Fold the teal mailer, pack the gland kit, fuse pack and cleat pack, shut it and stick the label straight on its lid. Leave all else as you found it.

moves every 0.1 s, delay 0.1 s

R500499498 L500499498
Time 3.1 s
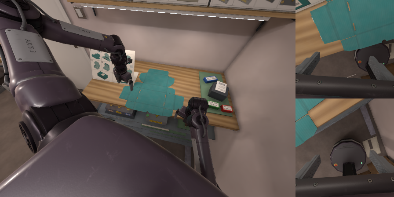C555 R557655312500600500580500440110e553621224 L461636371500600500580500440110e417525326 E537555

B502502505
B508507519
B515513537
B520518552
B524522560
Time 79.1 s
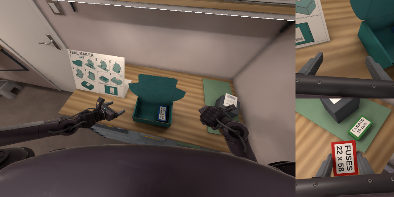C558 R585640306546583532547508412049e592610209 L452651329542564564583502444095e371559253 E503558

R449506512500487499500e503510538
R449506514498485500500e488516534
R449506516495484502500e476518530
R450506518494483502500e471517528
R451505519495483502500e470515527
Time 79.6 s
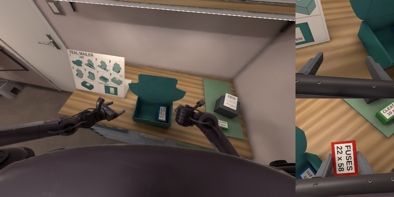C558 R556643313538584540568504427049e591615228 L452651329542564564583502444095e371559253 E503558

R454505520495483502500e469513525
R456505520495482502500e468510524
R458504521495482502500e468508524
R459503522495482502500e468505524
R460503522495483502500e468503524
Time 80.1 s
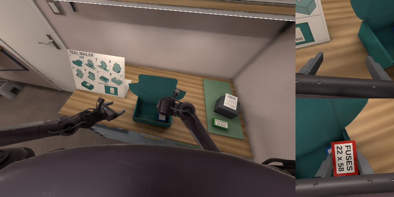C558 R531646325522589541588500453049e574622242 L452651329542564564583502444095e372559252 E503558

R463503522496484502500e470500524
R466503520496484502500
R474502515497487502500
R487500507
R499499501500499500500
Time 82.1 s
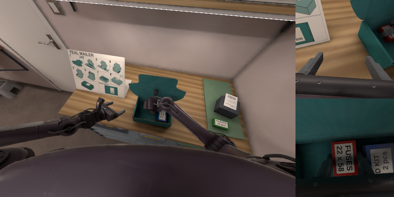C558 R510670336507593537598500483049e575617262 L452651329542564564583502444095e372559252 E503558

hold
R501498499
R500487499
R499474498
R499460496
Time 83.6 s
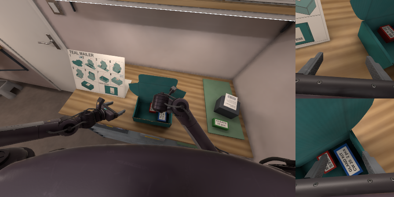C558 R530641326527587542579505439077e572622247 L452651329542564564583502444095e372559253 E503558

R548503475505518499500
R549504476505517499500e533489473
R549505477504517500500e530486473
R548506479502517501500e524487472
R546506483500517501500e513490472
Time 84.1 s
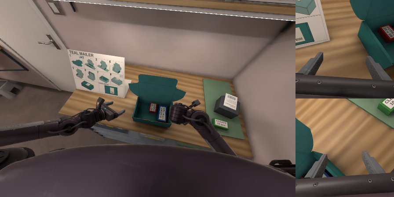C558 R556644313541583538555510417077e591616232 L452651329542564564583502444095e372559253 E503558

R544506486499518502500e500495472
R542506488498518504500e491500473
R541507490497517504500e483504478
R541506493497517504500e478507486
R540505495497518504500
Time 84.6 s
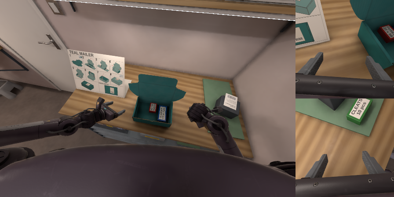C558 R580647307545587520524510403077e590614217 L452651329542564564583502444095e371559253 E503558

R539506497497518504500
R539506499497517504500
R539505500497517504500
R538505501497517503500
R537505502497517503500
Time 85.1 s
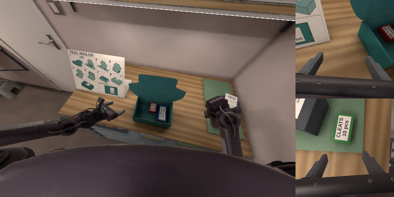C558 R601651307541591500490504401077e578619218 L452651329542564564583502444095e372559253 E503558

R533504502498515503500
R527503502499512503500
R515501500499507502500
R505500499
hold
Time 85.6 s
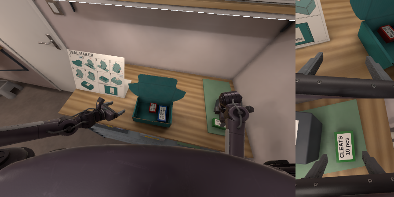C558 R614653307535593488469499405077e576621228 L452651329542564564583502444095e371559252 E503558

hold
hold
hold
R506514497
R511529495
R512532494
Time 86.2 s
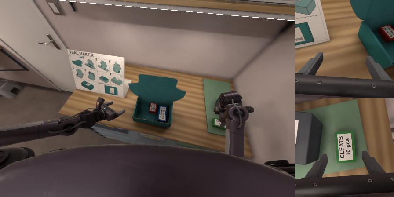C558 R616655307535593488469500405077e577621228 L452651329542564564583502444095e372559252 E503558

R511528495501500499490
R508520497
R505511498
R502504498
hold
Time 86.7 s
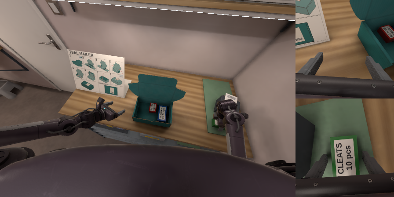C558 R620668306536593489469500405077e581619224 L452651329542564564583502444095e371559253 E503558

R500499499
R500499499500500500476
hold
hold
hold
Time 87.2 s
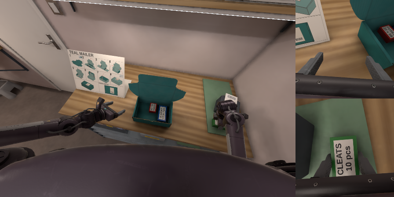C558 R621668305536593489469500405053e581619224 L452651329542564564583502444095e371559253 E503558

hold
R500494499
R500486499
R500473500e491504509
R500462500500499500500e488505512
R497460500500493500500e488504509
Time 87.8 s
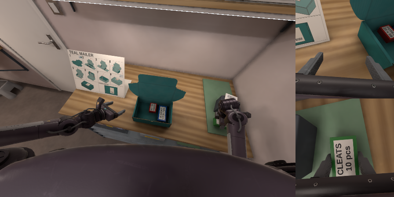C558 R620662306536593489469501405053e579620225 L452651329542564564583502444095e371559253 E503558

R493463501499485500500e488504505
R486468503499482500500
R476474504500482500500
R464481505500481500500
R455487507500481500500
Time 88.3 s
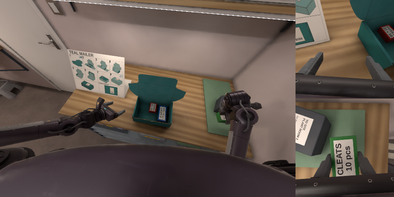C558 R614643307538593498494500400053e571622227 L452651329542564564583502444095e371559253 E503558

R450492508500483500500
R448497507500485501500e493500497
R447500507500485501500e495500499
R446503508500486501500e499500502
R446504508500486500500e502501506
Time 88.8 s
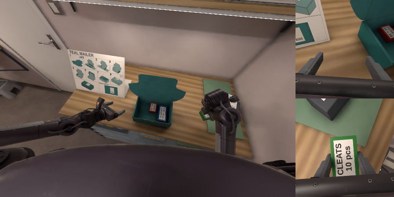C558 R587640312537592510526500404053e567623224 L452651329542564564583502444095e372559253 E503558

R446505507500486500500
R446505507500486501500
R446505508500486501500
R447506508500484501500
R448506508500482501500e492502518
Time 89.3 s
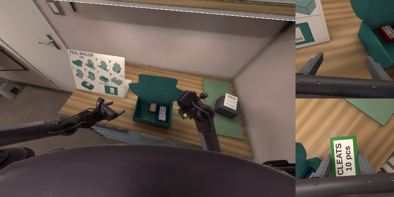C558 R557642316533592520551500414053e569623229 L452651329542564564583502444095e372559253 E503558

R448505507500481501500
R449505507500481501500
R451505507500481501500
R453504507500482500500
R454504506500482500500
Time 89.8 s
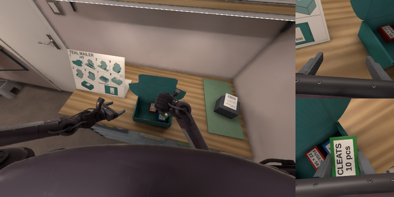C558 R528645320524593529578500437053e565624240 L452651329542564564583502444095e372559253 E503558

R455504506500481501500e483499519
R456503505500481501500
R457502505500481501500
R460503505500483501500
R466503504500485500500
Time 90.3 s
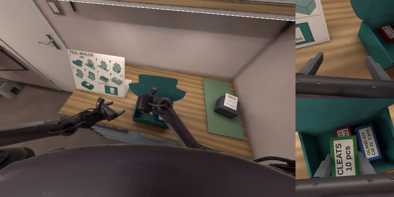C558 R503647324512593536595500469053e558623250 L452651329542564564583502444095e372559252 E503558

R481501502500491500500
R495499499
hold
hold
hold
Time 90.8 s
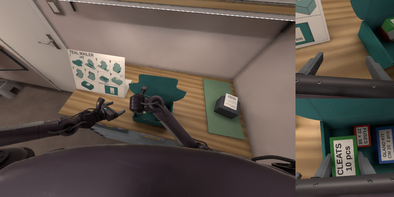C558 R493648325507593537598499482053e555621255 L452651329542564564583502444095e372559252 E503558

hold
R501511500 L498494511500497500500
R501523499 L495487524500494500500
R501532499500499501500 L493482533499492500500
R501535499 L491480538499491499500
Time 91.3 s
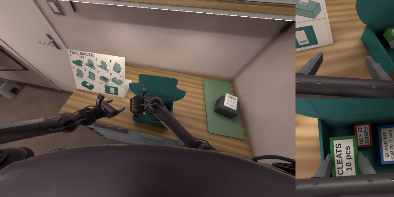C558 R493653325508593537598499482053e558621257 L451648334539564566585502448095e372559254 E503558

R502532498500500501500 L492481535499492499500
R501524498 L494484526500494500500
R500516498 L496490514500496500500
R501510498500500500510
R501504498500500500508
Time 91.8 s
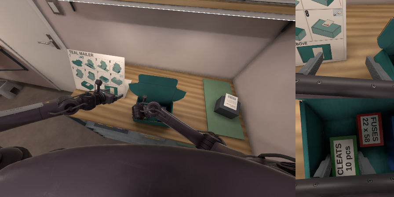C558 R493669324507593537598500482053e567618264 L447640350531564570591500459095e373559257 E503558

hold
hold
hold
hold
R501497499
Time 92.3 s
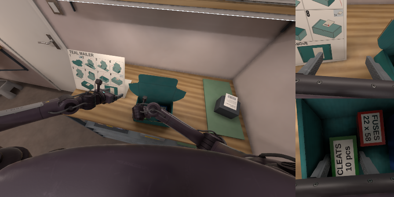C558 R493670325507593537598500482061e567618264 L447640350531564570591500459095e373559257 E503558

R501487499
R500474499
R499460497
R503453496501499500534e473509477
R522462503504496500500e494506481
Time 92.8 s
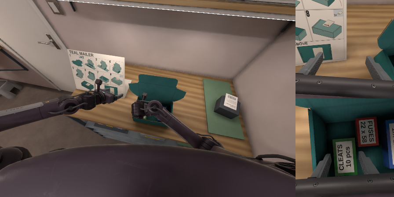C558 R493659324506593537598500483061e562620259 L447640350531564570591500459095e373559257 E503558

R540476510508493500500e523502487
R544484512508492500500e533499491
R537488511507493501500e529497494
R521493506504496500500e516497498
Re504499501
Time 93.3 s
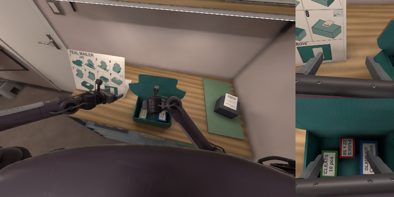C558 R510646329500588547600503494095e570621251 L447640350531564570591500459095e373560258 E503558

hold
R500499499
hold
hold
hold
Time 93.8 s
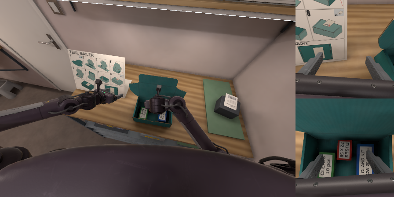C558 R511645329500588548600502495095e572621250 L447640350531564570591500459095e373559257 E503558

L502499499
R501500499 L503498500
R502500499
hold
hold
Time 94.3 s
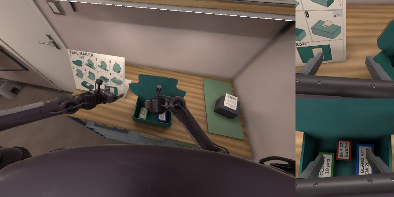C558 R512646329500588548600502495095e572621250 L447640350531564570591500459095e373560258 E503558

hold
B497501497
B487506489
B473513478
B461519469
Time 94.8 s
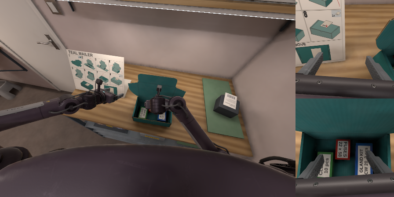C558 R511646329500588548600502495095e571621248 L447640350531565570591500459095e372559256 E503558

R498496493 B455522466
B456521467
B465517473
B479510483
hold
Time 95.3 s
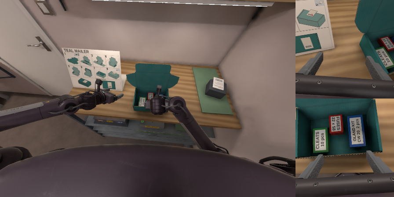C557 R512645330501587549600502495095e573621253 L448639351531564570591500459095e374560261 E503558

hold
hold
hold
hold
hold
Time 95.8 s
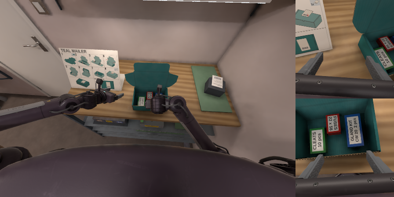C558 R512646329500588548600502495095e571621249 L447640350531565570591500459095e372560257 E503558

hold
hold
hold
hold
R513493505502498500500 L499489508501500500500
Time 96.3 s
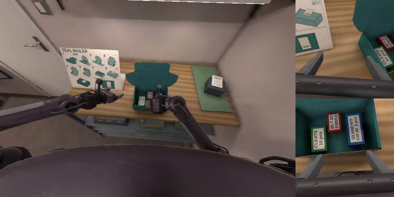C558 R512645330500588548600502495095e572621250 L448640350531564570591500459095e373560258 E503558

R526487512504496501500 L496479519502501499500
R535483518506495501500 L496473528502502499500
R540482521506494501500 L497470534503502499500
R541481523506494501500 L497471539503502499500
R540480522507494501500e510497502 L499476540503502499500
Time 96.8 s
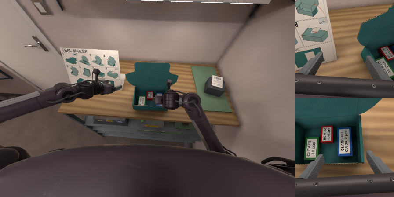C558 R525639338496584554600503503095e576621247 L446629363534561571590500457095e374559261 E503558

R540480522507494500500e518493507 L504488540503502499500
R541481523507494500500e523491507 L510501538503501499500
R541482525507493501500 L512510530
R540482526508493501500 L512514519
R538482526509493501500 L507509507
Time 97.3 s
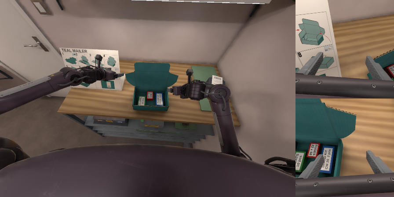C558 R547629351487576563599504516095e585617248 L448626383537558573589500455095e380563273 E503558

R537483527510492502500 L502502500500500500500
R533487530511490502500
R528492533511489501500 L500499498
R517502535510491501500
R505511535508494501500
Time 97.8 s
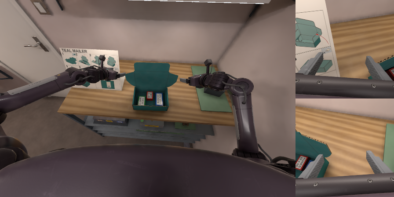C558 R565622368473563573594502534095e595612250 L449628386537557573589500455095e381565276 E503558

R494516528
R489515519
R490510509501500500500
hold
R499500498500500500500
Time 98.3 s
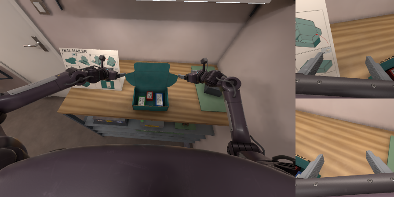C558 R564628381468557575592500539095e593612256 L449628385537558573589500455095e381565275 E503558

hold
hold
hold
R499499499 L499500499
R498499498 L497500499
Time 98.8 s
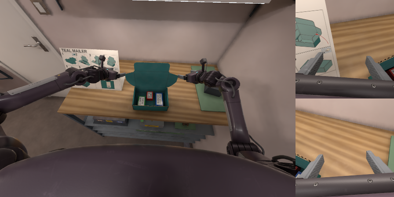C558 R564629381468557575592500539095e592612256 L449628385537558573589500455095e381565275 E503558

R498499498
hold
R500499499
hold
R500499499 L501499498
R498499497 L504499495
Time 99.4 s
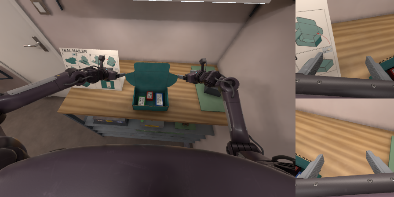C558 R563628381468557575592500539095e592612256 L448628386537558573589500455095e381565275 E503558

R495498494 L507498492
R495499490 L507498488
R497500486 L504499486
R495500481501500501500 L505499481502500499500
R493500478503500502500 L507499478503500498500e494497490
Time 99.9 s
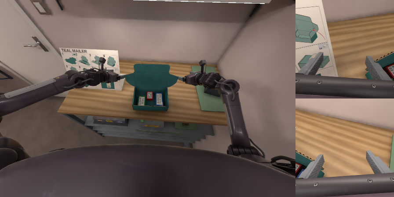C558 R561628377468557576592500539094e592613253 L450628380537557573589500455095e380565273 E503558

R488501476505501502500 L512501475505499497500e496499492
R484503475506503502500 L516503474506497497500
R479505478506504503500 L522504475506496497500
R477505484507506503500 L523505482506494497500
R479503494507506502500 L523502492506494497500
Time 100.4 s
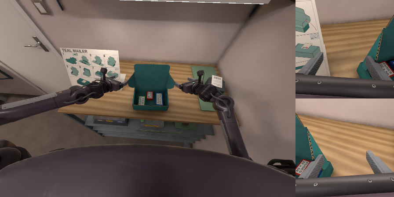C558 R553629366471547584594500533095e587618234 L458629368534547582592500461095e378567269 E503558

R483500501506506502500 L519500500506495498500
R505499506504506501500 L497498507505495498500
R532499508502506500500 L470499511502494499500
R536499515501506500500 L467498518501494500500
R523498521501505500500 L481498523501495501500
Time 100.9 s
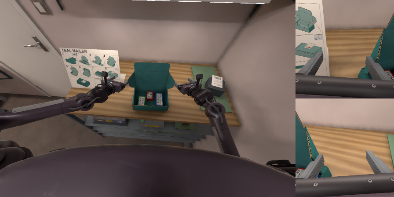C558 R558629368479541589597500523095e585619231 L453629371527541587596500470095e379569268 E503558

R511499517500504500500 L493499517500497501500
L498499507500498500500
R500499499
hold
hold
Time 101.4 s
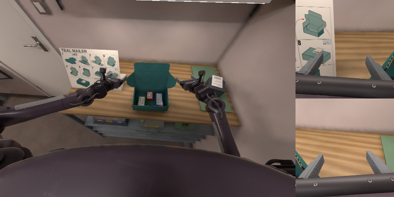C558 R562629373483541590598500519095e584619236 L450629377523541588597500474095e379570270 E503558

L500499499
hold
R501500500
hold
hold
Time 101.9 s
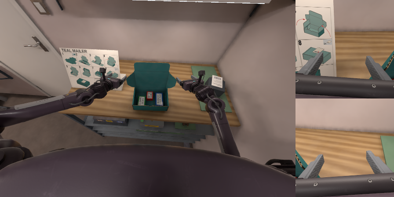C558 R562629374483541590598500519095e584619236 L450629377523541588597500474095e379570270 E503558

R496499510501502500500 L506499510500498500500
R490499519501503500500 L512499520500497500500
R479500514500503500500 L523500514500497500500e516509522
R470500503500503500500 L530500500500497500500
R471499494500502500500 L529499491500498500500
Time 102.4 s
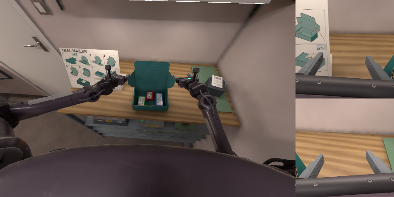C558 R555630379486540590599500515095e581620241 L457629382520541589598500478095e384573275 E503558

R479498490 L521498489
R488498488501500498500 L512497488501500502500
R493498485501498496500 L507498484501501504500
R495500476502497493500 L504500475502503507500
R494503468503495490500 L504502467504506510500
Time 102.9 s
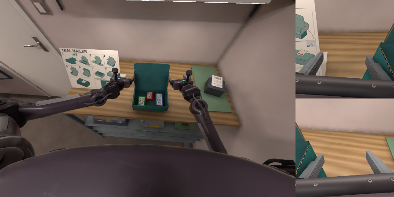C558 R548629374488540591599495515094e578621238 L464629376517540590598505479094e386575278 E503558

R493510464504492488500 L504510463505508512500
R493518465504491488500 L505518464505509512500e498503495
R493526471502491490500 L505526470503509509500
R494531478502493493500 L505530478503507506500
R495534485502495497500 L505533484502504503500
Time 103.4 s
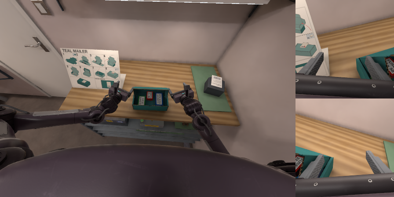C558 R547636358484535592594476526093e587617224 L463636361522536591592524468094e383576275 E503558

R496532489 L504530489501502501500
R501519494500500501500 L500517494500501499500
R507505498499502503500 L494504498499499496500
R517494501496503507500 L484493501496497493500
R523488502494504509460 L477486500494497492469
